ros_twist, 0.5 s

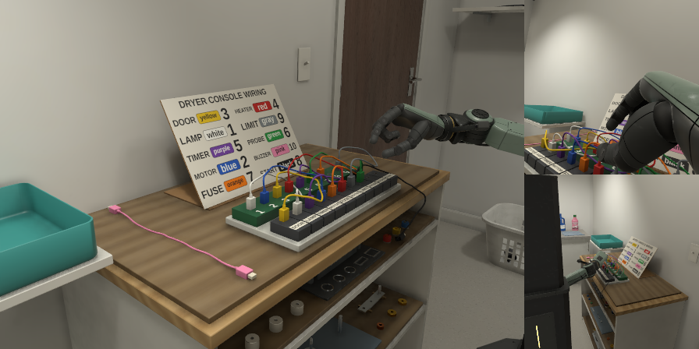R 381 -455 1015, 79 -31 -53, 20 -69 70, 11, tips 19 35 149, 21 78 150, 8 52 90, -13 48 80. Base. Camera 1303 -68 1267, -74 -59 -32, -63 78 0

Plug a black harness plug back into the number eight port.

twist: {linear: {x: -0.024, y: 0.054, z: -0.020}, angular: {x: 0.90, y: -0.78, z: 0.07}}
gripper: {position: 0.011}
thumb: {thumb_x: 0.000, thumb_y: 0.000, thumb_z: 0.000}
index: {index_x: 0.000, index_y: 0.000, index_z: 0.000}
middle: {middle_x: 0.000, middle_y: 0.000, middle_z: 0.000}
ring: {ring_x: 0.000, ring_y: 0.000, ring_z: 0.000}
cmd_vel: {linear: {x: 0.000, y: 0.000}, angular: {z: 0.000}}
